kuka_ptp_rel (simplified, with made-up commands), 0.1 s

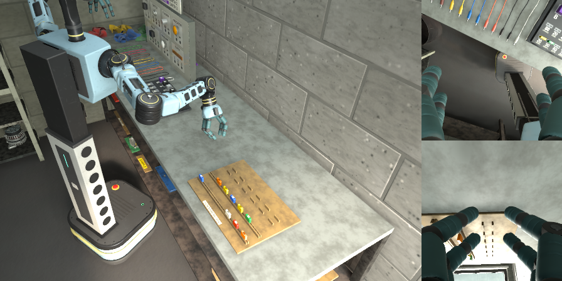R joints 102 122 -109 120 56 -95 26, 220 -602 958, -17 -41 -90, 90 -43 2, 29, tips 19 -23 131, 19 22 131, -19 22 131, -19 -22 131. L joints 153 53 -122 98 -52 107 -50, 401 270 1261, 0 0 -100, 0 -100 0, 112, tips 19 66 131, 19 -66 131, -19 -66 131, -19 66 131. Torso joints 732. Base. Camera -718 -1222 1828, 64 44 -63, 58 -82 1

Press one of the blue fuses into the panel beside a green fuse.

R: PTP_REL {A1 -0.60, A2 1.47, A3 0.91, A4 -2.84, A5 0.02, A6 1.85, A7 -3.92}
R: GRIP(28.3)
L: PTP_REL {A1 -0.05, A2 0.00, A3 -0.02, A4 0.01, A5 -0.03, A6 -0.06, A7 -0.01}
